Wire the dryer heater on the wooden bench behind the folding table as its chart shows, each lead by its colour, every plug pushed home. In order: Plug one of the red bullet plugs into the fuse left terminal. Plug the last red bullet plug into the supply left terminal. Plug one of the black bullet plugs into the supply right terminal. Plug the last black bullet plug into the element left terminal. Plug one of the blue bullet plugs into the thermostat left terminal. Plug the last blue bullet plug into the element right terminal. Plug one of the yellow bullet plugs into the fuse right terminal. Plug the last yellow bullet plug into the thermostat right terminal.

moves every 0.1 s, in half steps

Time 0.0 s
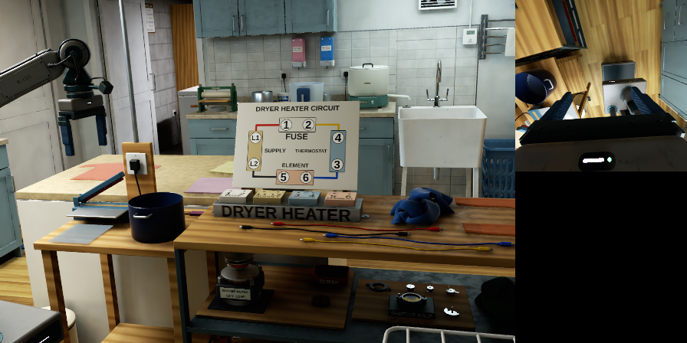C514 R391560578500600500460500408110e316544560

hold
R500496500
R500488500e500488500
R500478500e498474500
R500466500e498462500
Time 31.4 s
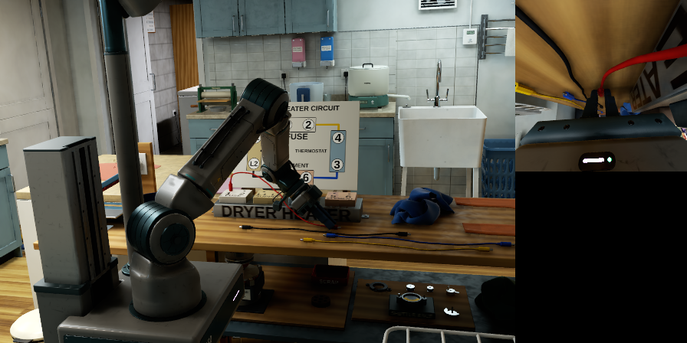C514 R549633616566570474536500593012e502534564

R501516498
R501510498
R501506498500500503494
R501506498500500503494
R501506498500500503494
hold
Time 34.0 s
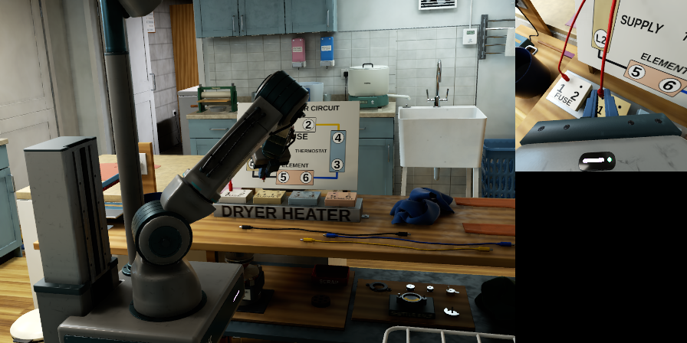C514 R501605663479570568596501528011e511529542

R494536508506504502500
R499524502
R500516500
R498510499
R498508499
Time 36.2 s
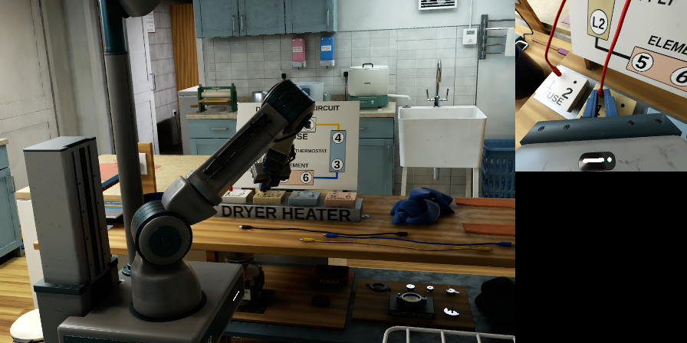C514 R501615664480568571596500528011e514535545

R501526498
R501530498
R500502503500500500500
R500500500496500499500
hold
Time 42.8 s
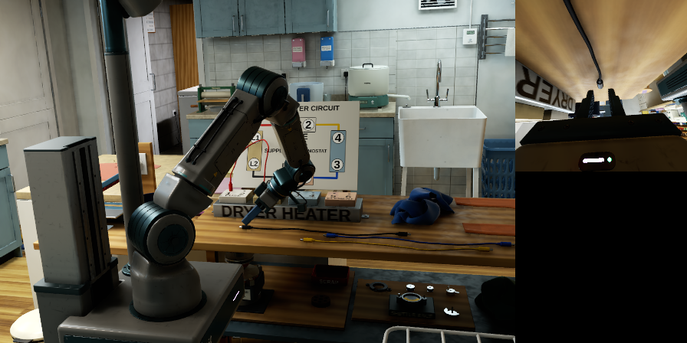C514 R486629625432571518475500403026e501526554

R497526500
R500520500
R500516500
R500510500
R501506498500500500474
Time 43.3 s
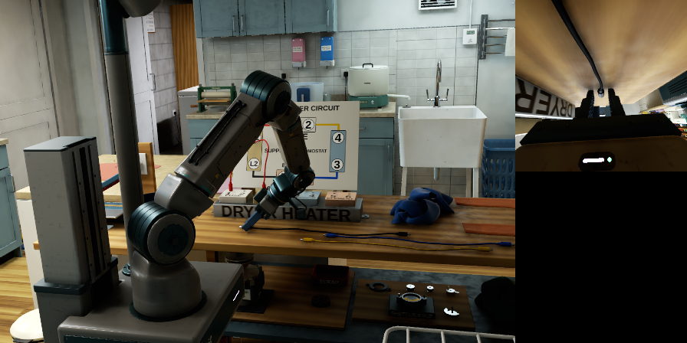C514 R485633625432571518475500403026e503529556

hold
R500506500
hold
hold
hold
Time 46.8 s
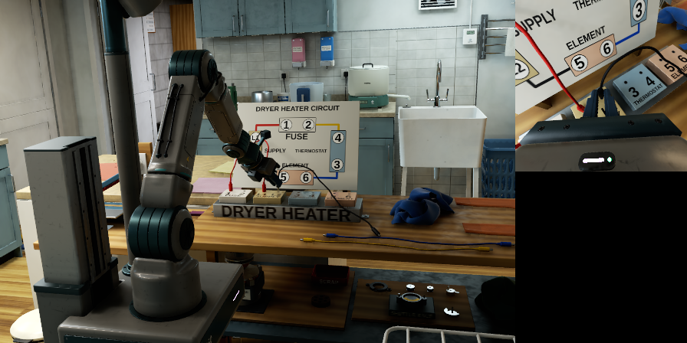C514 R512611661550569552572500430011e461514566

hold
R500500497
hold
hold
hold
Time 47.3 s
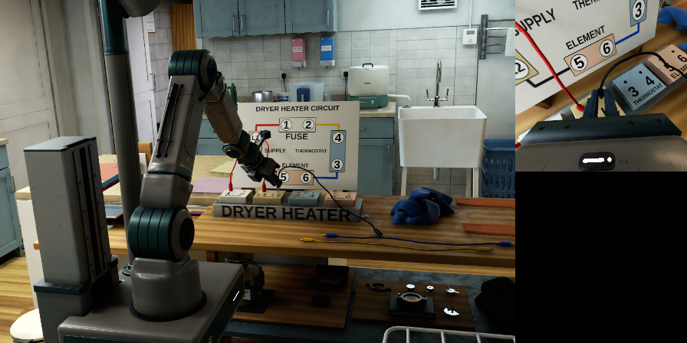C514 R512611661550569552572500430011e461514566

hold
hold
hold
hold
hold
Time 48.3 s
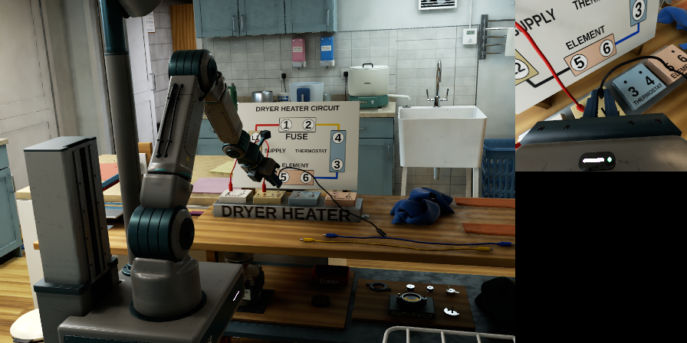C514 R512611661550569552572500430011e461514566

hold
hold
hold
hold
hold
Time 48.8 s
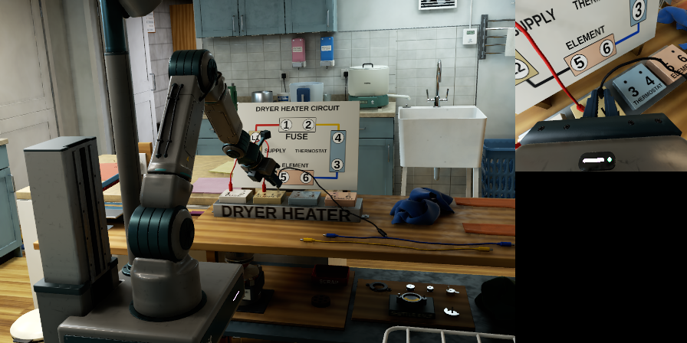C514 R512611661550569552572500430011e461514566

hold
hold
hold
hold
hold
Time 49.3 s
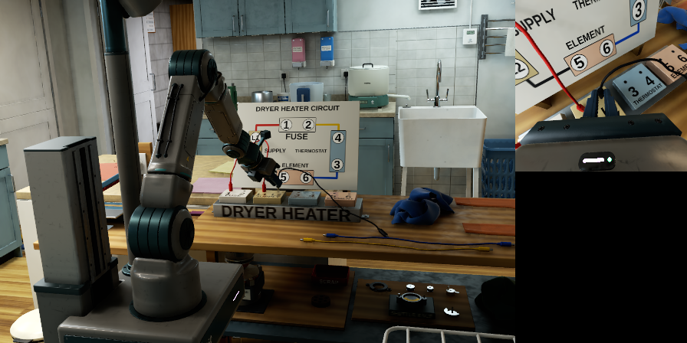C514 R512611661550569552572500430011e461514566

hold
hold
hold
hold
hold
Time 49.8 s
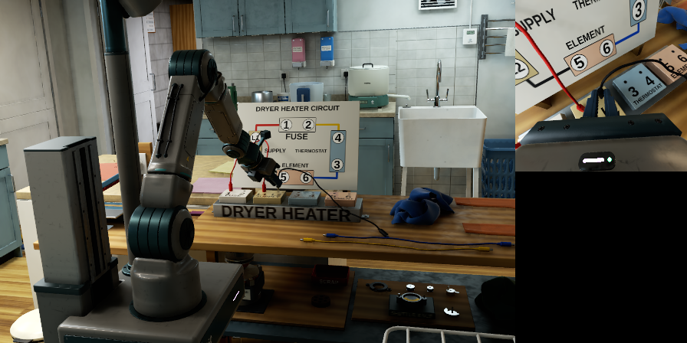C514 R512611661550569552572500430011e461514566

hold
hold
R497504500
R496506499
R498510499
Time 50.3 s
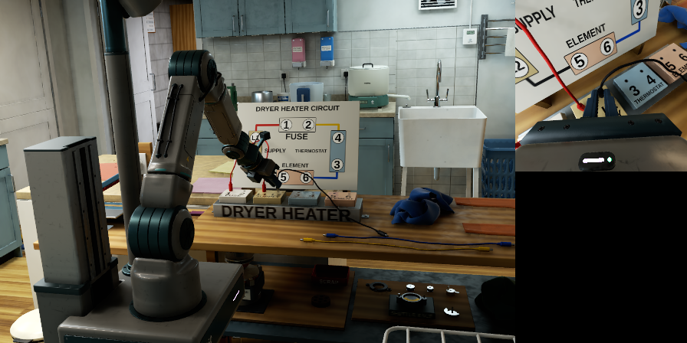C514 R511612661550569552572500430011e461514566

R501510498
R501512498
R500512500
R500514500
R500516500
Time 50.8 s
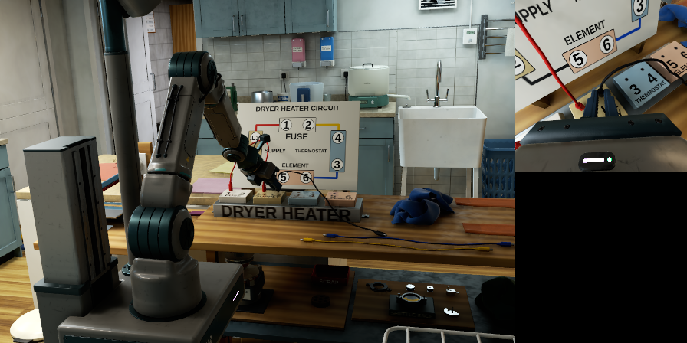C514 R511614661551569552572500430011e461515567

R500520500
R500524500
R500526500
R500524500
R498528499
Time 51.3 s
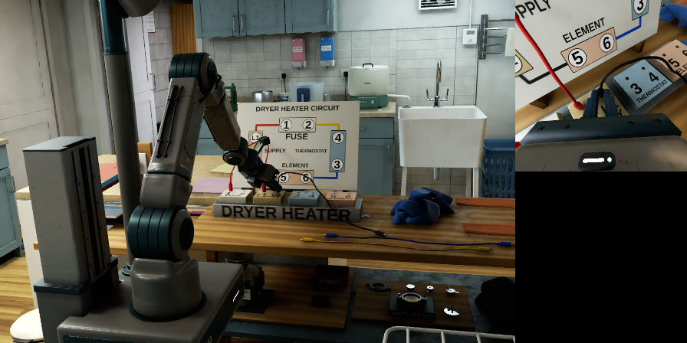C514 R511616661552567553571500430011e461516569

R498532499
R498536499
R500502503500500500500
R500502500496500502500
hold
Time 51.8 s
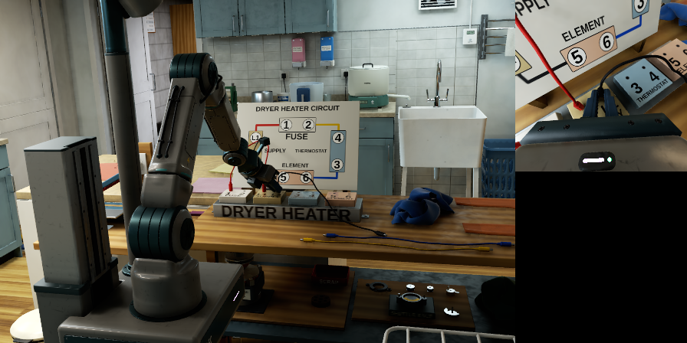C514 R511616661551568552571500430011e461516568

hold
hold
hold
R500504500499500502512
R498504499498500503500
hold
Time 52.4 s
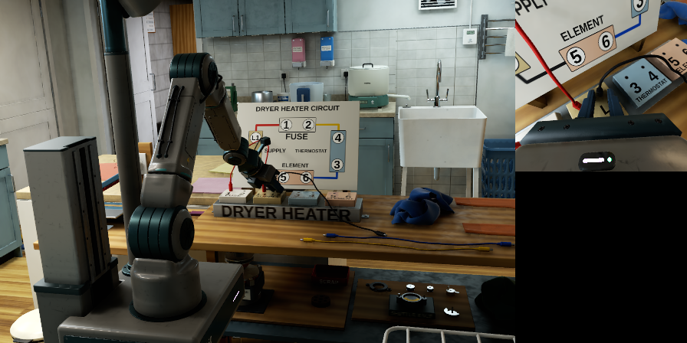C514 R512616660551569551571500430022e462516568

R494500498
R488494493
R482486484499498502500
R478476473496498505500
R477470460490500510500
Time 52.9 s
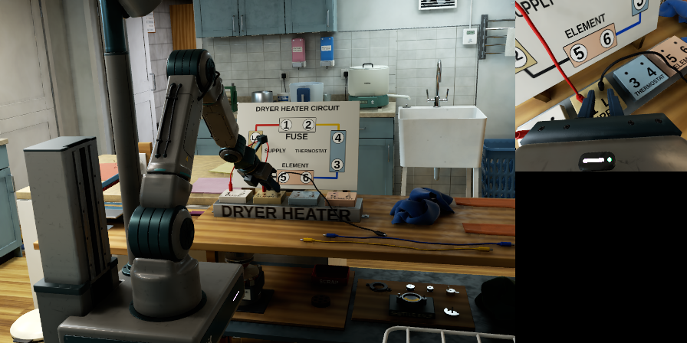C514 R508614657549571551572500430023e460513564

R476466452482502517500
R485468441476502522503
R498474430468500529500
R511482426465498533507
R526490427462494537500
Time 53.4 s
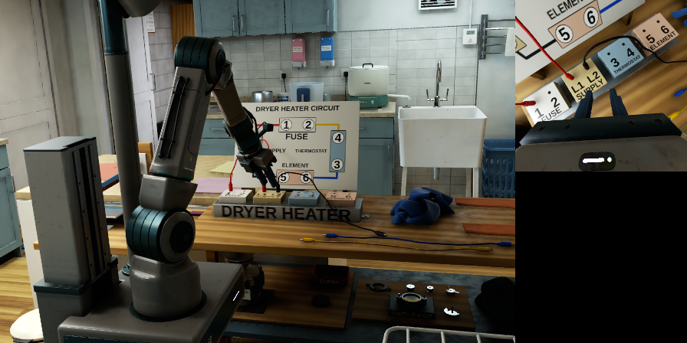C514 R506606641533589532571499430031e469507549

R538494426459486537506e579516472
R549498429458476539500
R560500435458468536506
R567500445454462531500
R575500457452456527505
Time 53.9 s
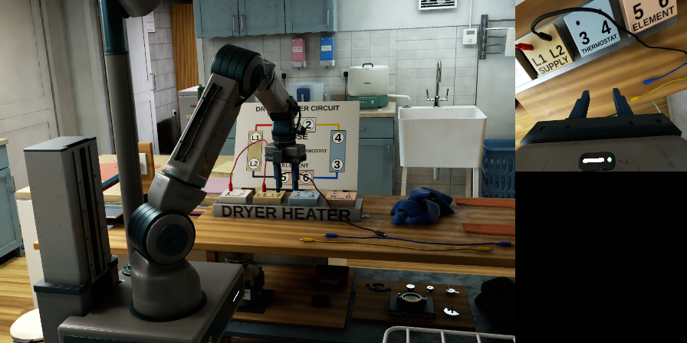C514 R519605624499600499586500449043e490515548

R584500468449456524500
R587500478448456519506
R589502485448454513500
R586502490448456509505
R578502489452460504500
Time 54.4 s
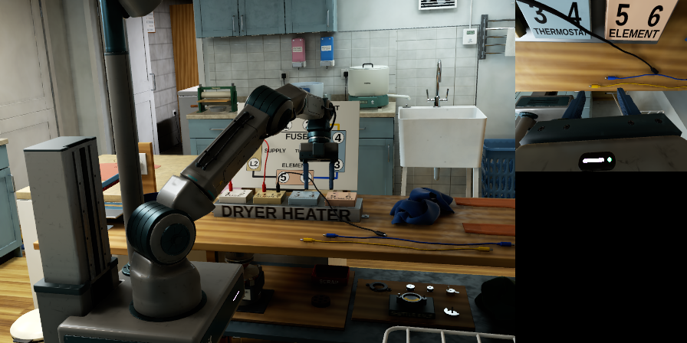C514 R539605618492590457599501484059e504542569

R571504489457464500506
R570506488465462496500e484576564
R572510487471458495500
R565516487480454493500
R554530486491454496500
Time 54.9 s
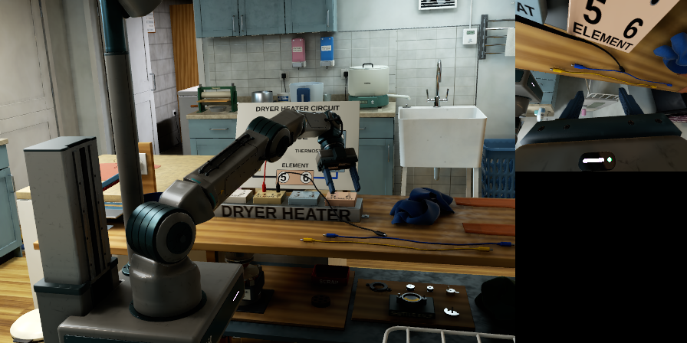C514 R558607616513572432598501521065e502558582

R539532485497456498500
R523534490500458497500
R512528494501466498500
R505520496501478498500
R503516500500488500500
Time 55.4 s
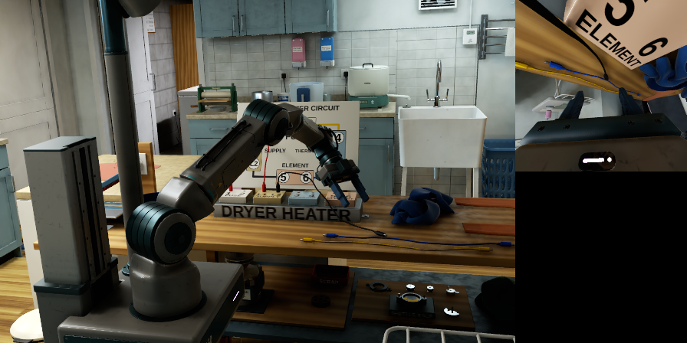C514 R566615613539570440584500555065e502547575

R499514502
R500510500
R498508499
hold
R500502500
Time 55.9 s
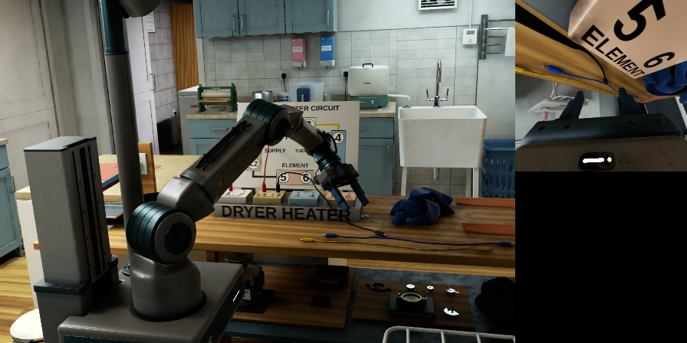C514 R565618613540570440583501556065e502547575

hold
hold
R500472500506500502508
R498442503511500506515
R490416510516500509500
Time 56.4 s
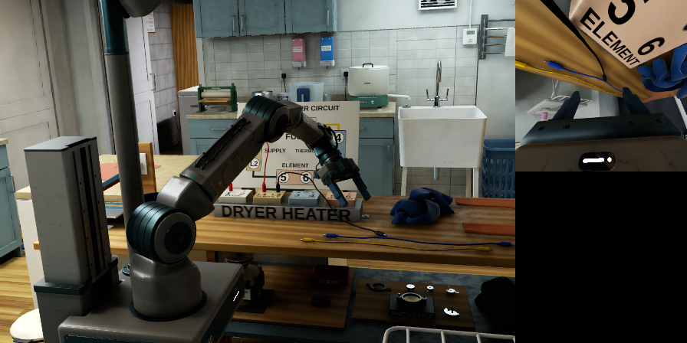C514 R566614613539572442582500557080e502544573

R481408521516500512507
R473408539517500510500
R465422549517500510500
R469452544514500511500
R479480531511500508500
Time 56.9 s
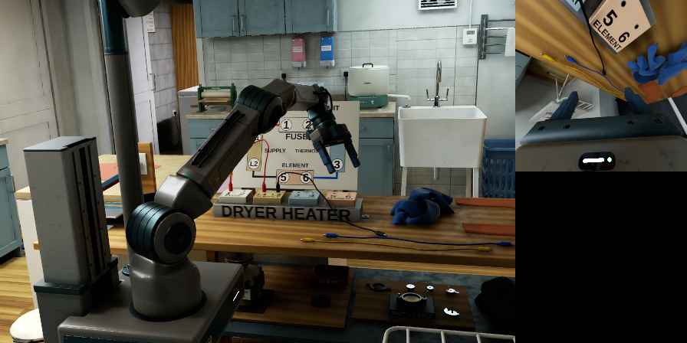C514 R558592623531584455582500557087e498539572

R490502517506500505500
R495508506
R498510499
R500508497
hold
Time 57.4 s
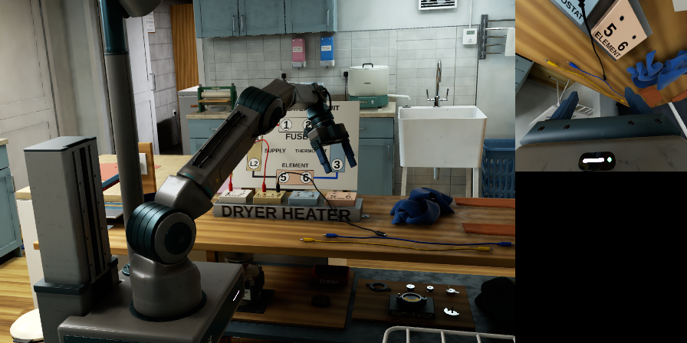C514 R557593625529586458582500557087e498539572

hold
hold
R515514484497498498492
R529528465492496494483
R546544442489496492500
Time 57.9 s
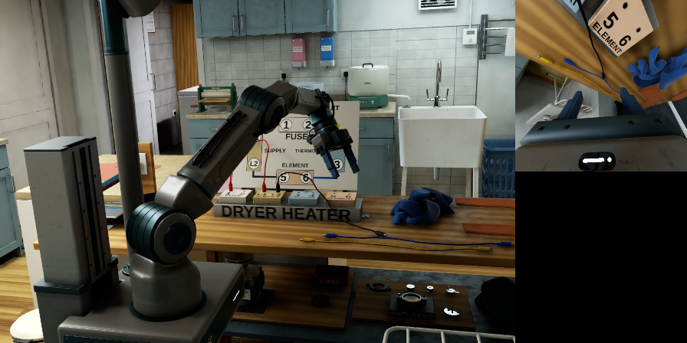C514 R561597620533583455581500558070e499539571

R558552431487494490491
R562560424486494489500
R560564428486494489495e528504473
R554570436487494490500
R547574445489494492500
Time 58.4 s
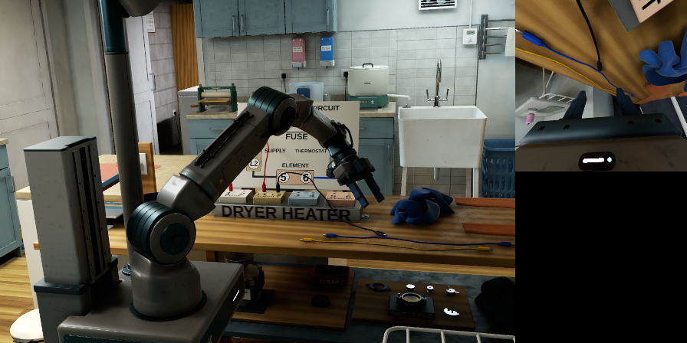C514 R577615602542574447578500562056e506539564

R529564465492496494500
R515550481
R505530494500500497500
R501518498
R499508502
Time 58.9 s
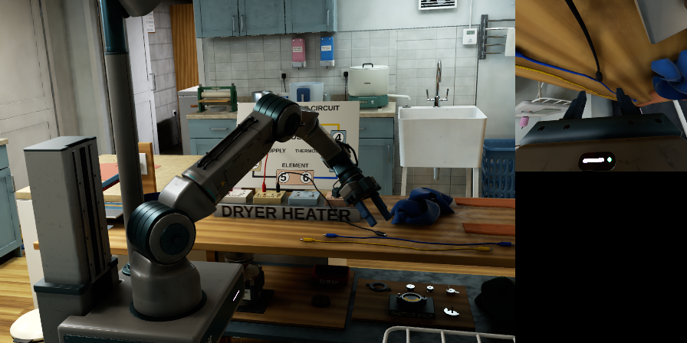C514 R580625598545571446577500563056e509543565

R498506499
hold
hold
hold
R499506502500500500466
R497512500
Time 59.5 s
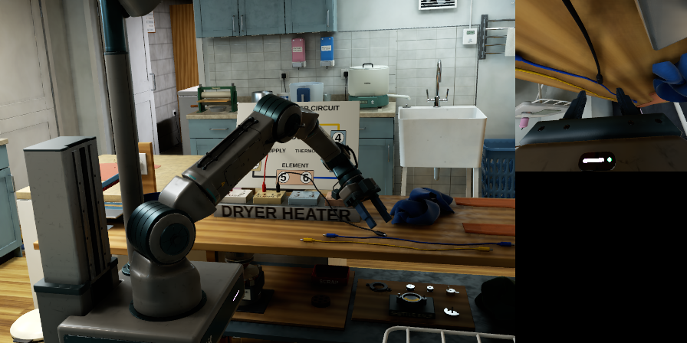C514 R579626598545571446577500563056e509544565

R497516500
R497516500499500502500
R497520500
R500520500
R500514500
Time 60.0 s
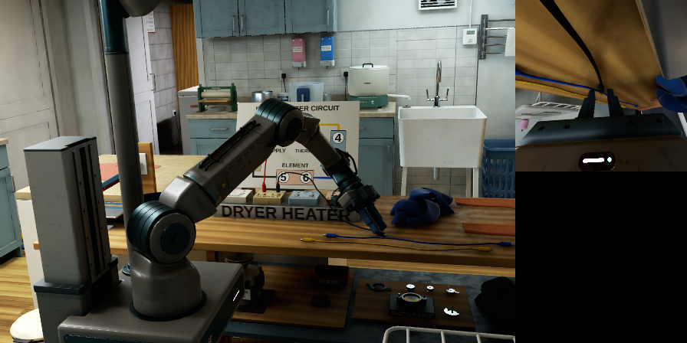C514 R579631598544571445577501563022e510546567

R500506500500500500488
hold
R500502500500500500497
R500508500
R500516500
R500520500
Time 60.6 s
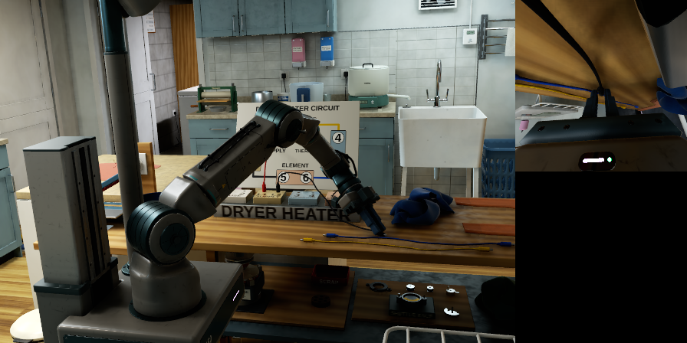C514 R579632598545571445578500563012e510547567

R501520498500500500506
R501512498
R501508498502500501490
R501506498
hold
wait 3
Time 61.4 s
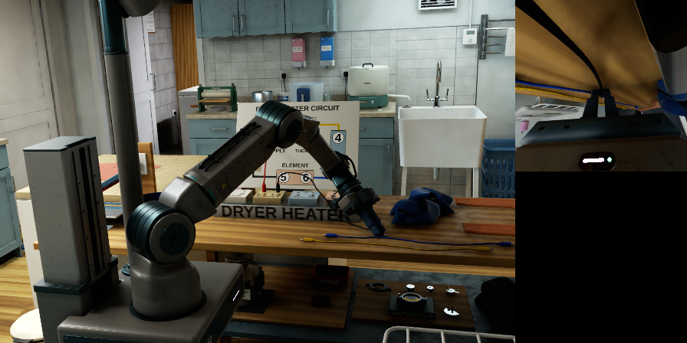C514 R579633598545570445578500563011e510547567

R498488503502500504500
R496466509505502506500
R492434517519508515500
R489414522535514524500
R486400525546518532500
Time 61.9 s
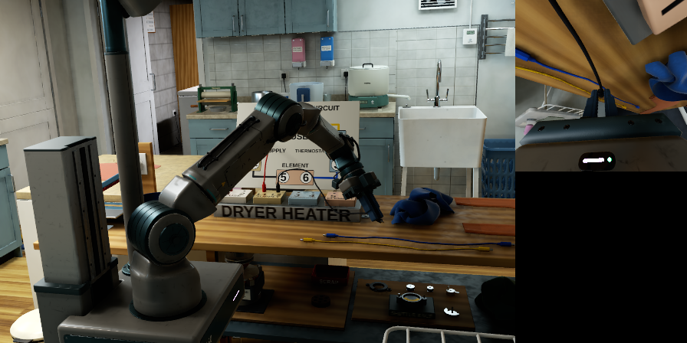C514 R577621602534582453581500559011e510541562

R483394529553522536500
R475400546558524536500
R466418565562524534500
R457450583563524530500
R450474595564524528500
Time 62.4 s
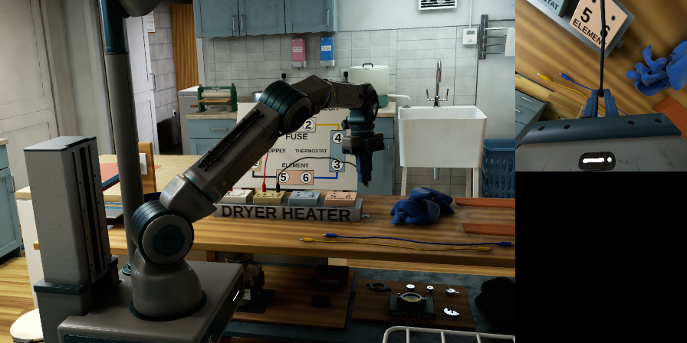C514 R570599616501600500592499540011e513535549

R447490603565524527500e517494450
R447498606567524524500e520494445
R449508604568524519500e518496443
R452518597565524514500e523506447
R467536573553522510500e528520456
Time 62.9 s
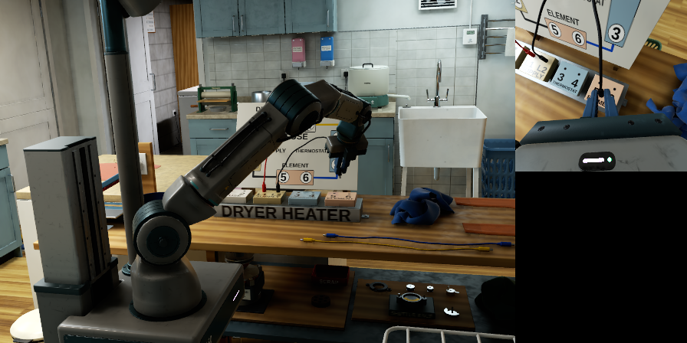C514 R557599643490582557598499519011e517534537

R484550548540518507500e531532469
R493548525524510505500
R496536509
R499524502
R500518500
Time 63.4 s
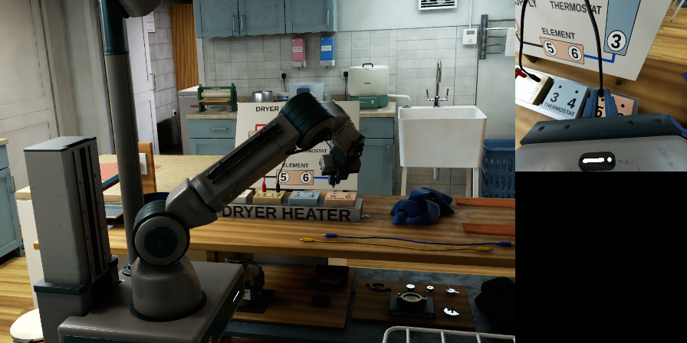C514 R555609650492569572599500511011e523541533

R500512500
R498506499
R498504499
hold
hold
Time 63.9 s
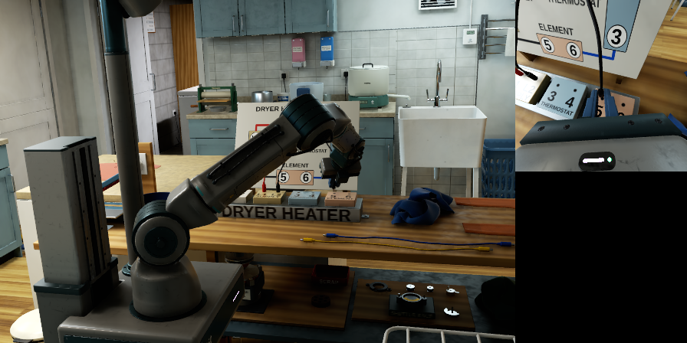C514 R555611650492569572599500510011e523541533

hold
hold
R501502496
R503506492
R502508494
R500510497
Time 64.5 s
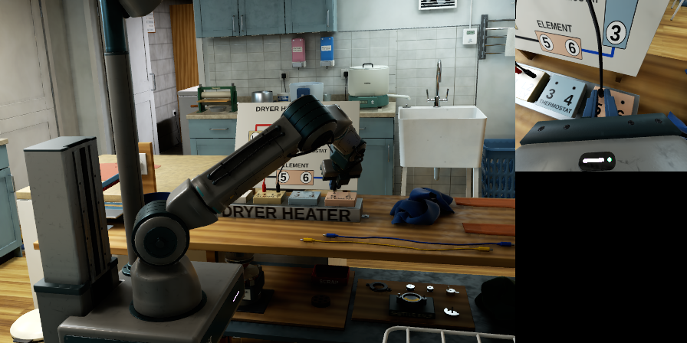C514 R555612649492569572599500510011e524542532

R500512500
R500512500
R500514500
R500516500
R500518500
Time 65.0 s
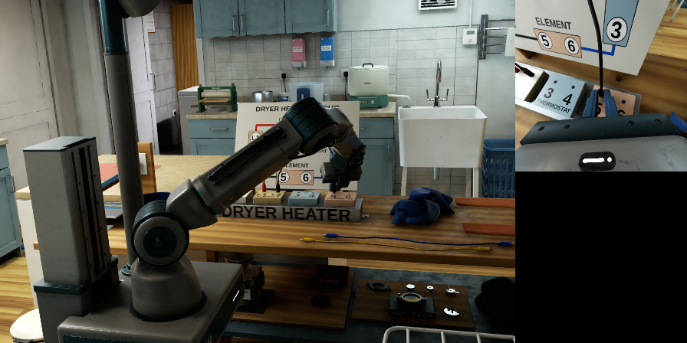C514 R555614649493569572599500510011e525543532

R500522500
R500526500
R500528500
R501526498
R501532498
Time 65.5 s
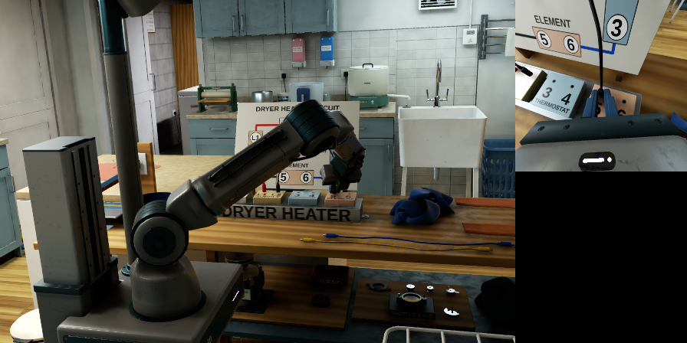C514 R555615649493568573599499510011e526544532

R502502501500500500500
R500500500497500500500
hold
hold
hold
hold
